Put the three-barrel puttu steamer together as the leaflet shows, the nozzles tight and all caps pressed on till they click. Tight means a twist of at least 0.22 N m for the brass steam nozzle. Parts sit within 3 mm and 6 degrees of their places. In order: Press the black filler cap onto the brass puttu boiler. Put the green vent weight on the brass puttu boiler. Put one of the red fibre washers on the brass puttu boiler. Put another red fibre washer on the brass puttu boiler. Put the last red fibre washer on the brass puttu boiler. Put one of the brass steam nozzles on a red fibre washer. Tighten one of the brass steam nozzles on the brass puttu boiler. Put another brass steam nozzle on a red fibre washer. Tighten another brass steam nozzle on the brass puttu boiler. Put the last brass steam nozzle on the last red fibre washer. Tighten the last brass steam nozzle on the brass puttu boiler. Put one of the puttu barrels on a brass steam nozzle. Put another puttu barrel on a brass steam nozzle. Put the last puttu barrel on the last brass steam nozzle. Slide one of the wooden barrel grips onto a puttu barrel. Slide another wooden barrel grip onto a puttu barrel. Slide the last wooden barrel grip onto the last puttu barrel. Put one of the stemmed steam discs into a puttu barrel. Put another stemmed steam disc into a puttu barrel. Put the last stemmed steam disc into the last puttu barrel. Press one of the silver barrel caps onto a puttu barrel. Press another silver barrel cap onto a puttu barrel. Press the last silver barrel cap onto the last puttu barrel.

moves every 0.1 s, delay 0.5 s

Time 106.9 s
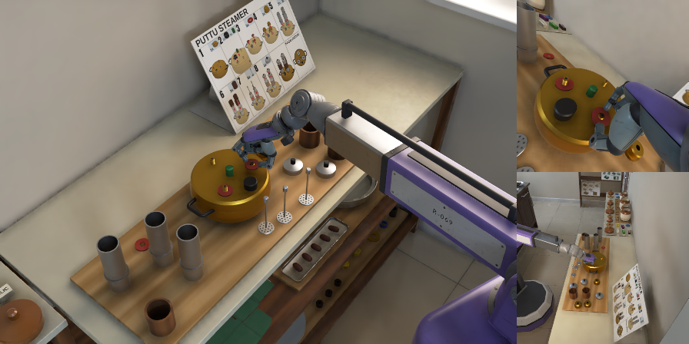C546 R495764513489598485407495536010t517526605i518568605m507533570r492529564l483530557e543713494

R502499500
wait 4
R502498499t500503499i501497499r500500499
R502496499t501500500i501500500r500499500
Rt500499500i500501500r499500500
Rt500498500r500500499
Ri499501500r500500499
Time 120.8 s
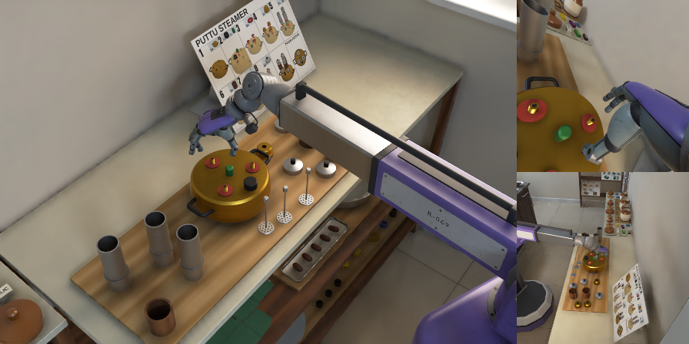C546 R470755518494600503400494502090t516493622i522602620m506594624r492531578l482532570e518706501

R512494509500501500500t500511500i500491503m500490500
R523499518500502499500t500510500i500490503m500490500
R533505528499504499500t500510500i500490502m500490500
R539511534499506498500t500511499i500489501m500489499
R542515537499507498500t500509500i500494501m500491500
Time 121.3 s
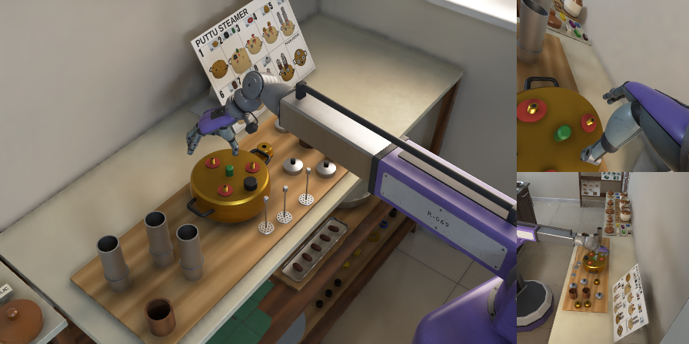C546 R470754518494600503400494502090t515495622i523601620m506600623r492531578l482532570e518705501

R541516536499507498500i500495500m500496500
R538517533499507498500t500498500i500497500m500498500
R535519529499506498500t500499500i500498500m500499500
R529520524499505498500t500501500i500499500
R523519518t500501500i500502500
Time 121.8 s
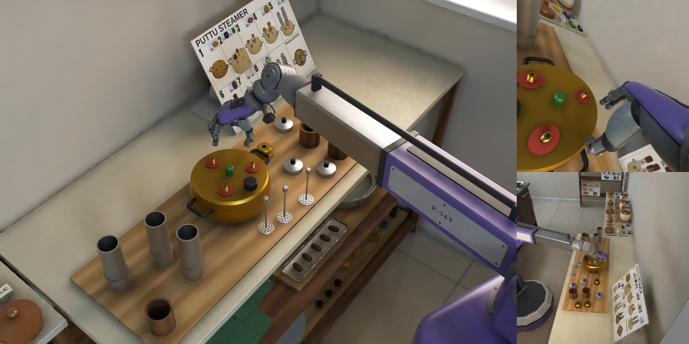C546 R483757530496600502400496508061t515510622i523586623m506585623r492531578l482532570e527706509

R516518512500502499500t500504500i500498500m500497500r500500498l500500499
R509516507t499501500i500502500m500499500r499500500l500500501
R504512503i500502500
R502507501t500505499i501500500m500498499r500500499l501500500
R501504499t500500499i500501500m500501500r500500499l500500501
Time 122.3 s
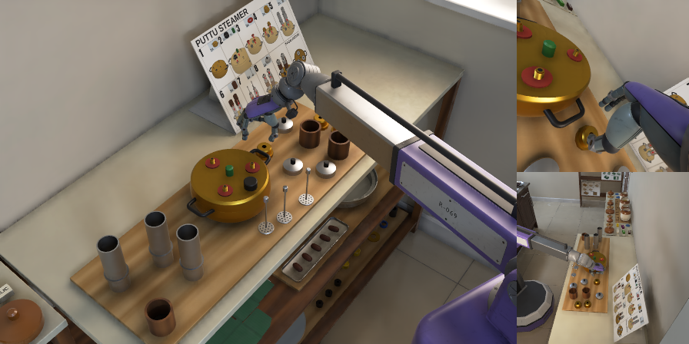C546 R499767545499600500402499518055t516512622i523582623m506582623r492531578l482532570e540714521

R501501499t500499500i500498500
Rt500501500i500501500m501500500l500500501
Rt500507499i500498500m500496499r500499496l501500497
Rt501509499l502499496
Rt500497500m500502500r500500501l501501501
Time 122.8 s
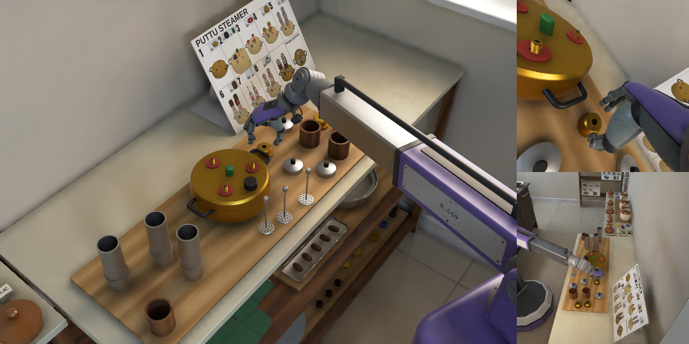C546 R503774548500600500402500519051t515516622i524583623m506580623r491531578l482532570e543720524

hold
Rl500501502
Rl500500502
Rl500500501
hold
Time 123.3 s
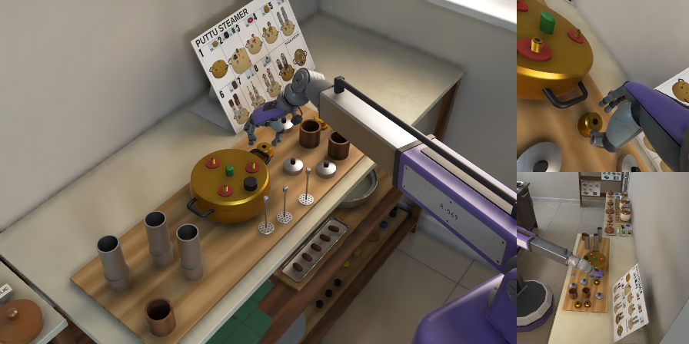C546 R502774548500600500402500519043t516521621i524582623m506578622r491530575l482531567e543720524

hold
R501504499
R501510499
R501514499
R501513499i500502499m500499500
R501508499t500504500i500498499m500495500
R501504499t500507500i500495500m500492500
Rt500510500i500491500m500490500
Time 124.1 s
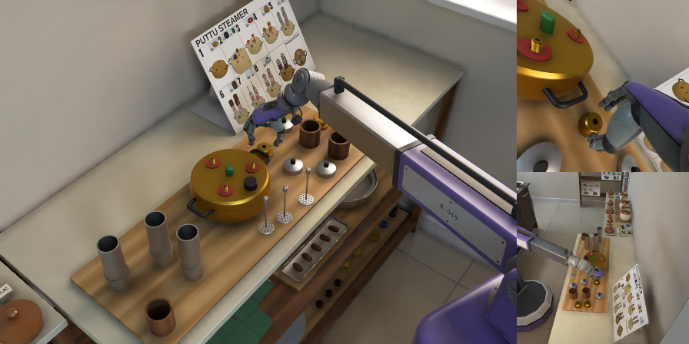C546 R502774548500600500402500519052t515514622i523582623m506581623r491531579l482532570e543721524

Ri500490500m500490500
Rt500497500i500490500m500499500
Rt500501499i500499500m500497499r500500498l501500499
Rt501511497i499498500m500494498r500499496l501499497
Rt502519495i499496499m499491497l502499496
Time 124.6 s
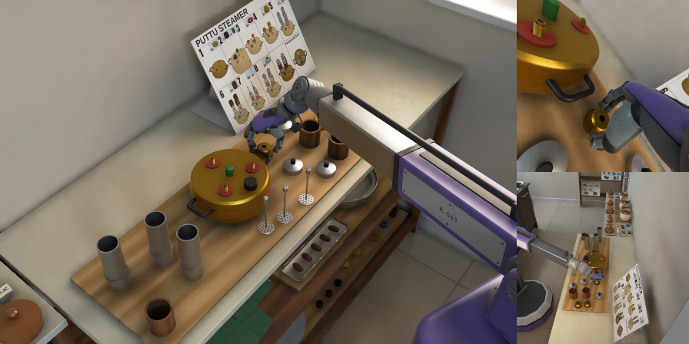C546 R502780547500600500402500519046t515517622i523580623m506577623r491531579l482532570e543726524

Ri499494499r500499496l502499496
Rt501520495i499489498m499487496r500499496l502500496
Rr500499496l501499496
R501498500r500499496l501499496
R501497500r500499496l500499496
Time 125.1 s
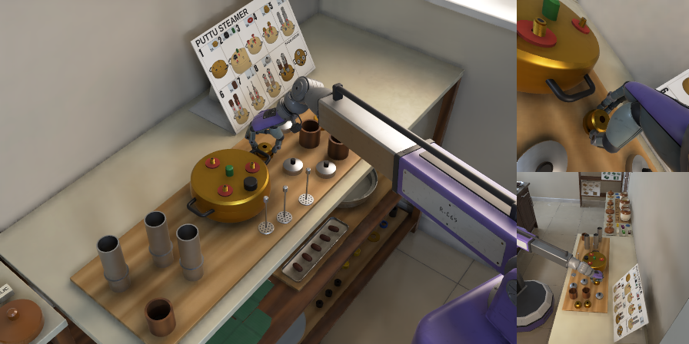C546 R502780547500600500402500519037t515520621i523572623m507572623r491531577l482532569e543726524

R501493500r500499496
R501487499r500499496l500500498
R501476499r500499496
R501463499
R501452497r500500497l500501499
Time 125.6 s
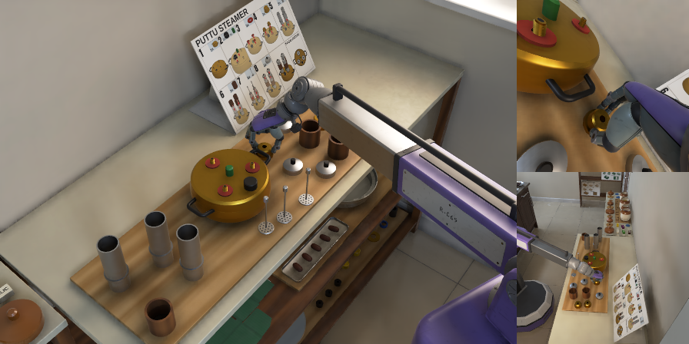C546 R502780548500600500402500519034t515521621i523571623m505571623r492529571l484530561e543726524

R500445494
R498446486
R495455473t500520495m501488497r500501497
R492470461
R490484453
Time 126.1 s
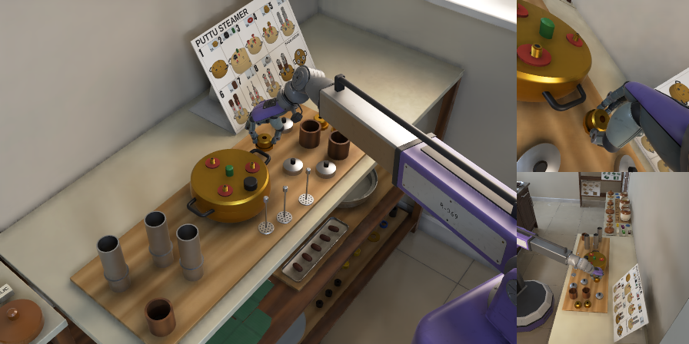C546 R502770547500600500402500519034t515521621i523570623m505571623r492528567l483530558e543719524

R490493451
R491496454
R492498460
R493500466
R495503475
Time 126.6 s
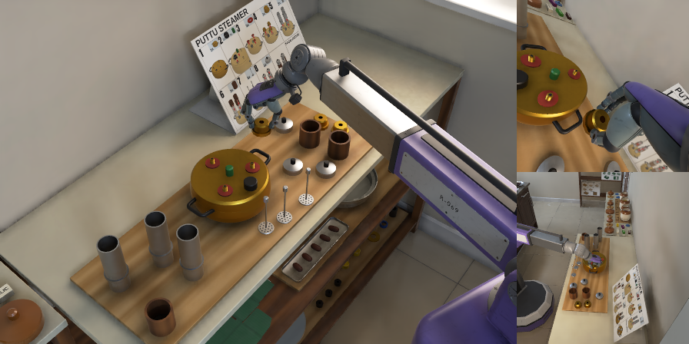C546 R500749536500600501402500519034t514521622i523570623m507571623r492529565l483531557e542699514

R498507485t502521494r500500498
R500508492
R501506497
R501503499
hold
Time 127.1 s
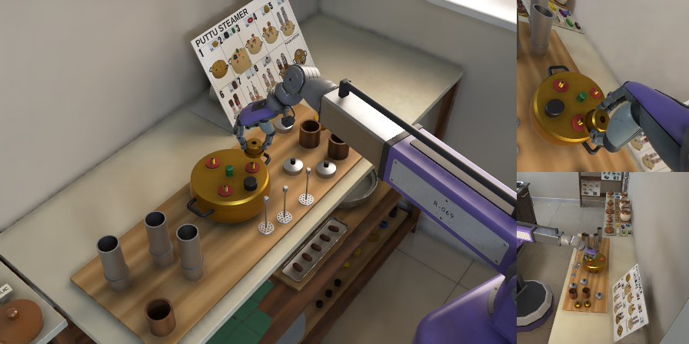C546 R495749514500600501402500519034t514521622i523570623m507571623r492529565l483531557e539699493

hold
hold
Rt503521494i499491498
hold
hold
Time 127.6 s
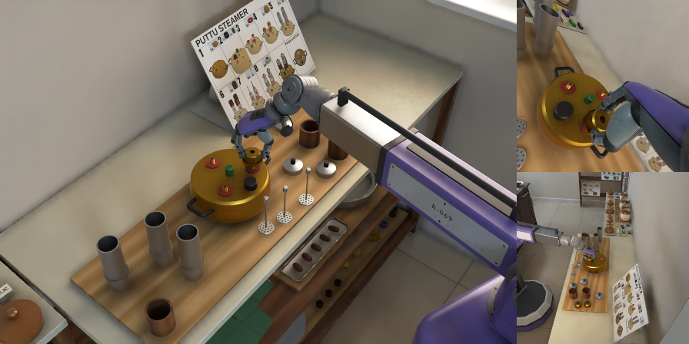C546 R495752512500600500402500519034t514521622i523570623m507571623r492529564l483531557e539701491

R501499499501500500500
R501500499503500500500
R500502499503500500500
R500503499502500500500
R501505499501500500500
R501505499m499487495
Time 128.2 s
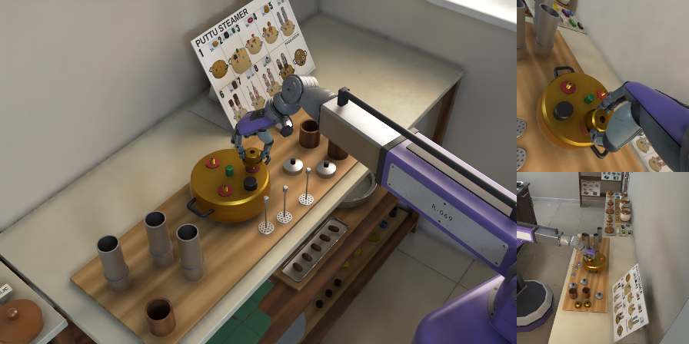C546 R495752512500600500402500519034t515521622i523570623m507571623r492529564l483531557e539702491

R501506499
R501506500
R502504500
hold
hold
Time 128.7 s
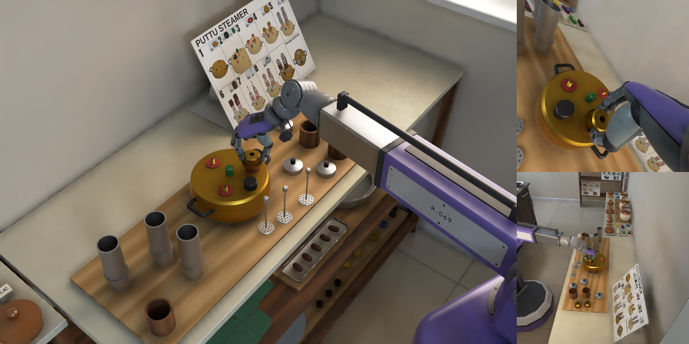C546 R494754512500600504402500519034t515521622i523570623m507571623r492529564l483531557e538703489

R501499499500511500500
R501499500500524500500
R502500500500540500500
R502500500500552500500
R502500500501558500500
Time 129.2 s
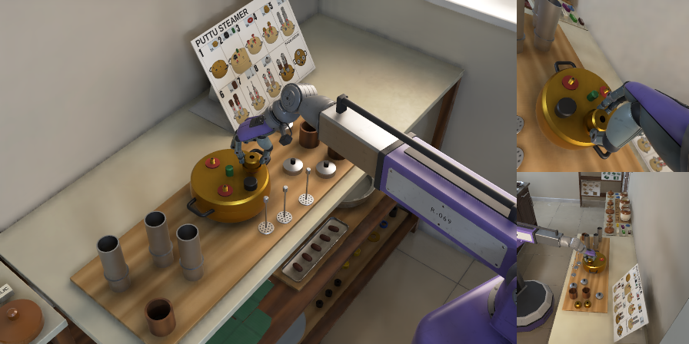C546 R494757512500600504402500519034t515521622i523570623m506571623r492529564l483531557e538705489

R502500500501560499500
R502500500501560499500
R502500501501560499500
R503499501501560499500
R503499500500560499500
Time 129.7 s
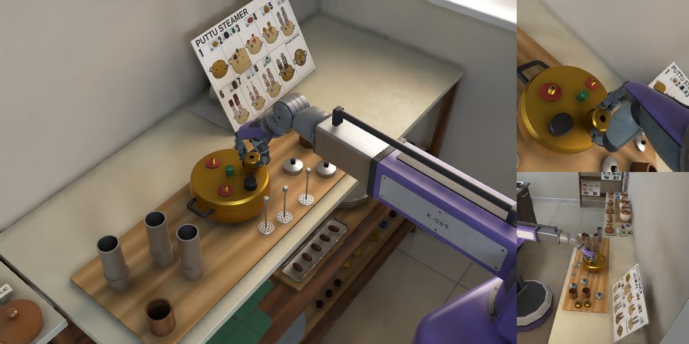C546 R494757512503600502428501569034t515522621i524571623m506571623r492529564l483531557e535705479

R503500500500560499500
R503500500500560499500
R503500499500560498500
R503500499499558498500
R503499499499548499500
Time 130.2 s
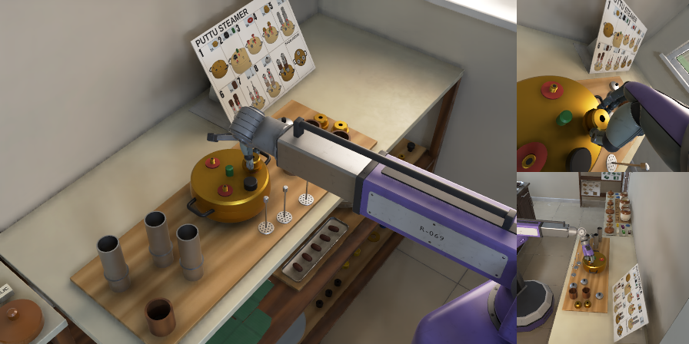C546 R495757513503600498520501598034t516522621i524571623m506571623r492529564l483531557e514705470

R503499499499536499500t500515496i499493499m500491497r500500499
R503499499499520499500t500505499i500498500m500497499
R502498499499508500500t500501500i500501500m500501500r499500500l499500500
R502498499t501500500r499500500l499500500
Ri500502500m500501500r500500499l501500500
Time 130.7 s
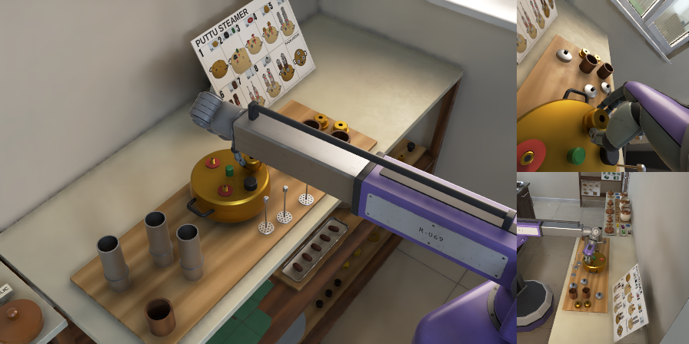C546 R495757513501600497593501536034t517521622i524570622m506570623r492529564l483531557e492706483

Rt500500499m500502500r501500500l501500500
Rt500499500i500503500m500504500
Rt499495500i500507500m500509500r500500503l500500502
Rt499494500i500508500m500508500l500500509
Rt499496500m500506500r499501508l500500507
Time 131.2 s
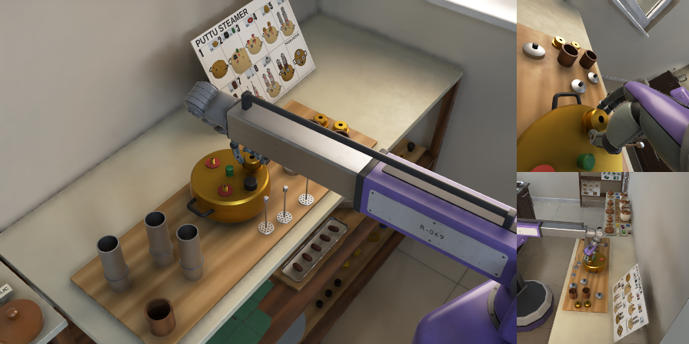C546 R495757512500600496599500512038t517518622i524572623m506571623r492529564l482531556e488705492

Rt499499500l500501509
R500499499503500500500t499501500
R499499499504497501500i500501500r500501503l500501506
R500499499503486501500r500501503l500501502
R501499499501473501500r500501503l500501502
R502499499501458500500l500501502
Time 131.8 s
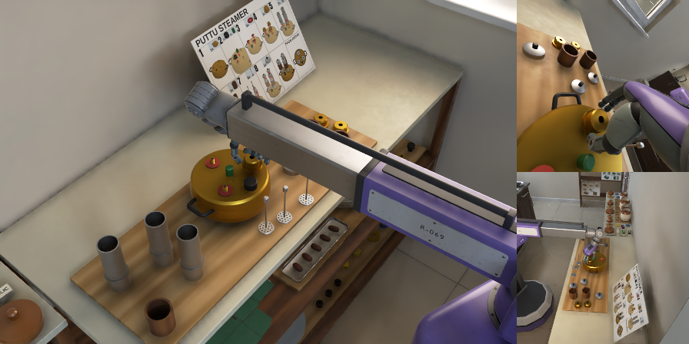C546 R496757512500600496599500512053t516512622i524580623m506581623r492529572l482531564e488705492

R501499500501447500500
R501499499501440500500
R501499499501440501500
R502498499501440501500
R502498499501440501500
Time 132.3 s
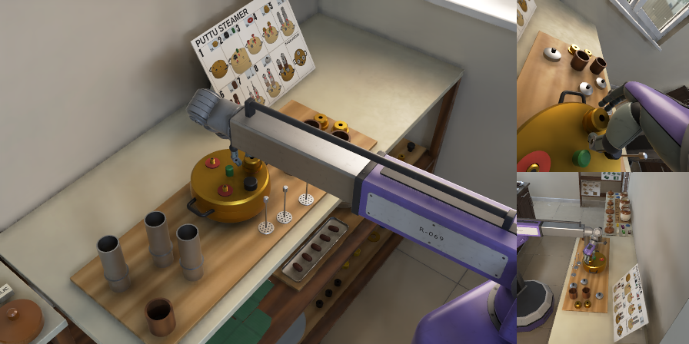C546 R495757512499600499593501536053t515514622i524581623m506581623r492531577l482532569e490706486

R502498499501439501500
R502499500500440502500
R502498500500440502500
R502498501500440502500
R502497501501440502500
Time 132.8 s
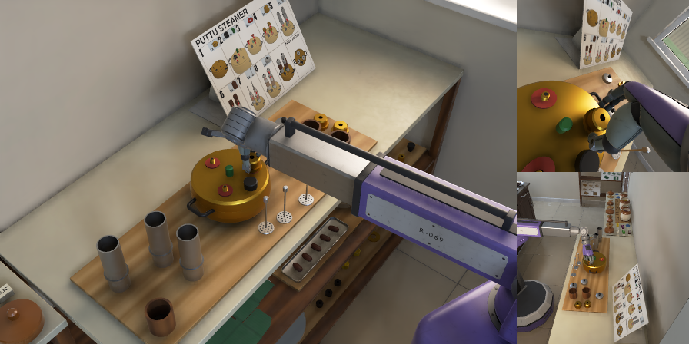C546 R495757512501600499510501599053t515514622i524581623m506581623r492531578l482532570e516706469

R502498502500440502500
R501498501499440502500
R501498501499439502500
R501497501499439502500
R501497501499440502500
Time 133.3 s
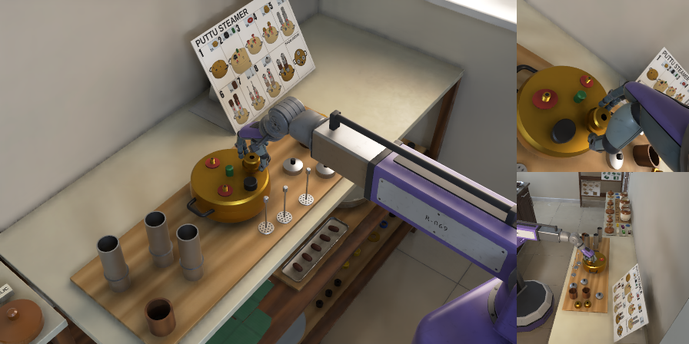C546 R495757512502600499427502568053t515514622i524581623m506581623r492531578l482532570e533706476

R501498501498439501500
R501498501498440500500
R501498500499439500500
R501498500499443500500t500501500i500496500m500498500
R501498500499453499500t500505500i500493500m500494500
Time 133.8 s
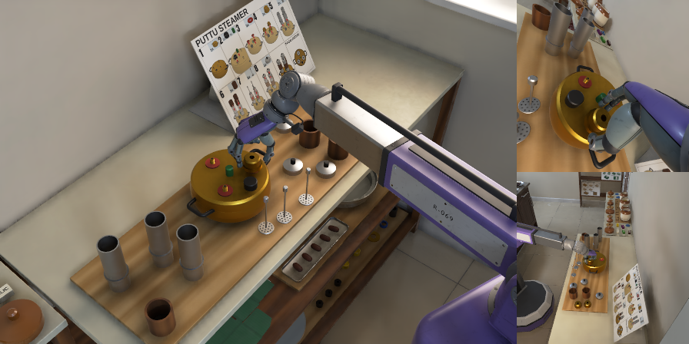C546 R495757512500600501404501474053t515514622i524581623m506581623r492531578l482532570e537706500

R501498500499467499500t500508500m500495500
R501499500499482499500t500509500i500495500m500495500
Rt500506500i500496500m500495500
Rt500496500i499501500m500499500
R501499499500503500500t500505498i499497500m500497499r500500498l501500499
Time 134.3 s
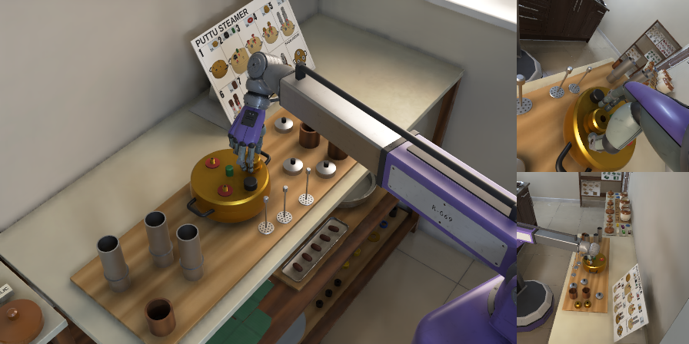C546 R495757512499600501469500405050t515514622i524579623m506580623r492531578l482532570e519706519

R501499499500514500500t502518495i499491499m500491497r500499496l501499496
R502499500500527500500t503532489i498481497m499482495r500499496l502499496
R502499500500543500500m499484495r500499496l502500496
R502499499500553501500i498483496m499484495r500499496l502500496
R502499500500559501500t504527491i499484496m500486495r500499496l501500496
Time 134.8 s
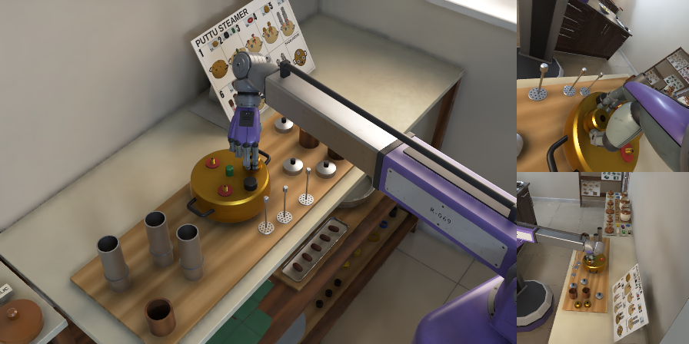C546 R495757512500600500491500400040t515519622i524574623m506574623r492531578l482532570e510706521

R502499500500561501500t503522494i499488498m500489497r500499496l501499496
R502499500500561500500t503516496i499491498m500492498r500499496l500499496
R503499499501561500500t502511498i498494499m500494499r500499496l500500496
R502499499501560500500t502508499i499495499m500495499r500499496
R503499499501561501500t502506499i499496499m500496499r500500496
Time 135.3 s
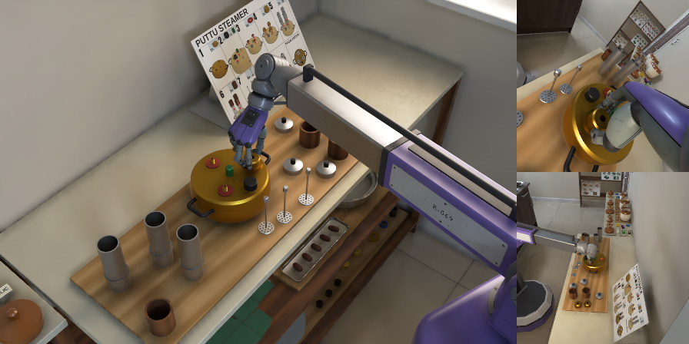C546 R495757512500600500428500431034t514522621i524570623m506570622r492529572l483531563e527706514

R502499499501561501500i499495499l501500501
R502499499501560500500t502508498i499494499m500494498
R502499499501560500500t502512497i499490499m500491498r499501498
R502499499501560500500t503519495i499486498m500487496
R502499499501561499500t503520494l501500500
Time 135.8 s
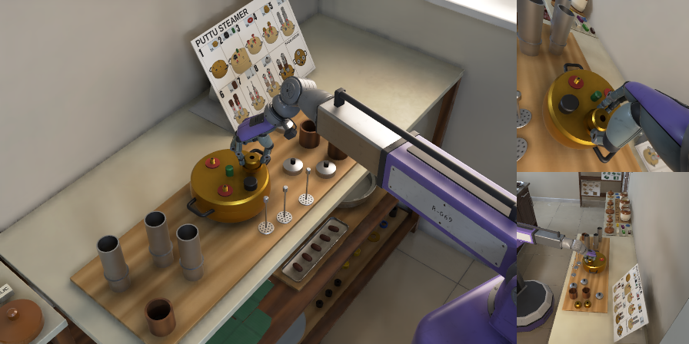C546 R495757512501600499401501517036t514521622i524572623m506572623r492528567l483531558e538706495

R501498499501561499500t502518495r500500497l500500499
R501498499501561499500t502515496i498489498m500490497
R501498499501561499500t501513497i498490498m500491498
R501498499500561498500t501510498i498491499m500493498
R501498499500561498500i498492499
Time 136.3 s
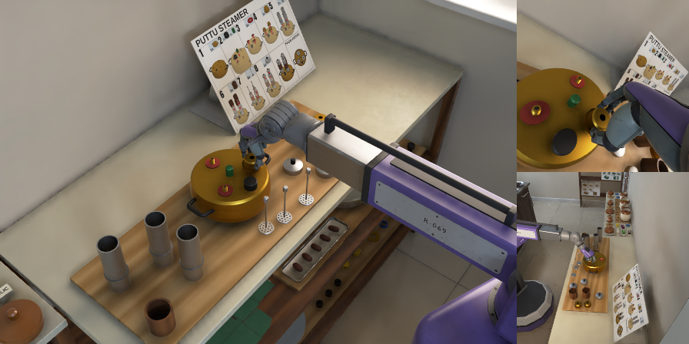C546 R495757512499600498462501593034t515523621i524572623m506572623r492529566l483531558e530706473

R501498499499561499500t501509498
R501498499499557499500t501508499i499493499m499495499
R501498500499547499500t501506499i499494499
R501498500499534499500t500505499i499496499m500497499r500500499
R501498500499518499500t500501500i500499500m501499500r500500499
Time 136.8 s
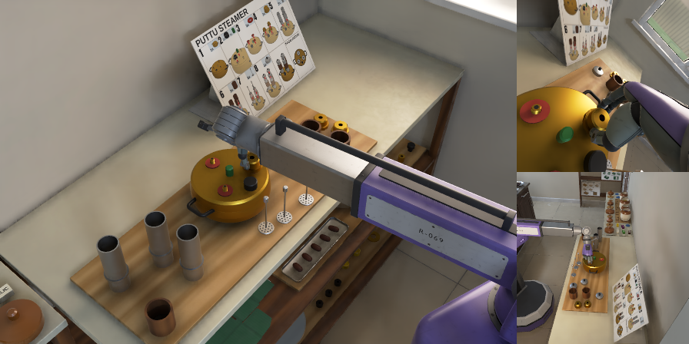C546 R495757512499600500560501580035t516521622i524572623m507572623r492529564l483531556e506706472

R501497499t501500500i500501500m501500500r499500500
Rt501500500m500501500r499500500
R501498500500501500500t500499500i500501500r500500499
Ri500501500m500501500r500500499
Rt500496500i500504500m500504500
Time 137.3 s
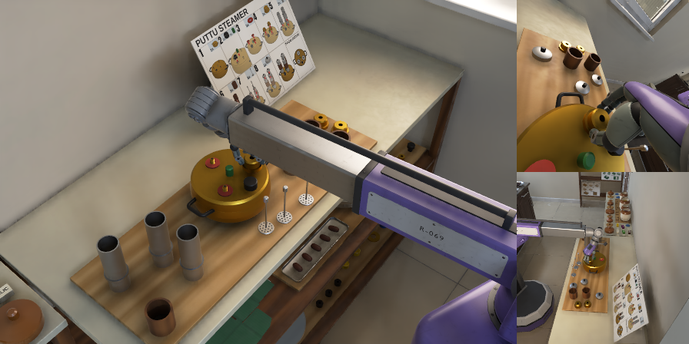C546 R495757512499600500599501515036t515520622i523572623m506572623r492529564l483531556e489706488

Rt500494500i500508500m500507500r500500503l500500506
Rm500507500r500501509l500500505
Rl500501509
Rt500499500l500501505
R501499499500493500500r499502506l500502507
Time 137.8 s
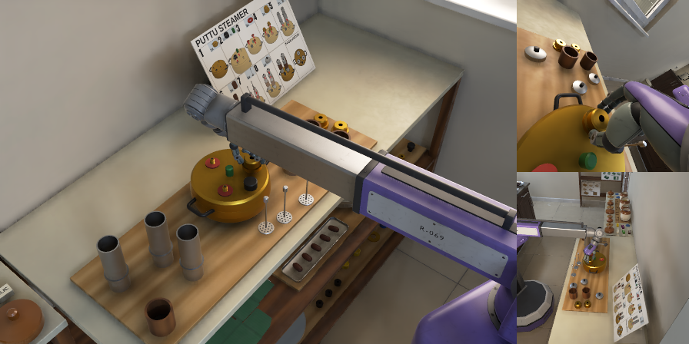C546 R495757512500600500599500512041t515518622i524575623m507574623r492528564l483531556e488706490

R501499499500483500500l500501506
R502499499500468500500
R502499500500454501500
R502498499501444501500
R502498499501441501500
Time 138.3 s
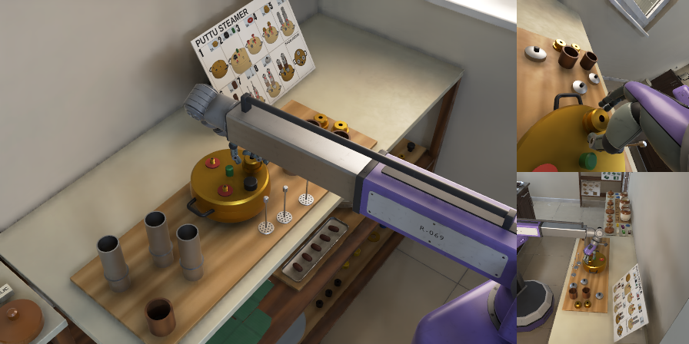C546 R495757512500600500599500515053t515513622i524582623m507581623r492530574l482532566e488706489

R502498499501440500500
R501499499501440501500
R501499499501440501500
R502498500501440502500
R502498500501440502500
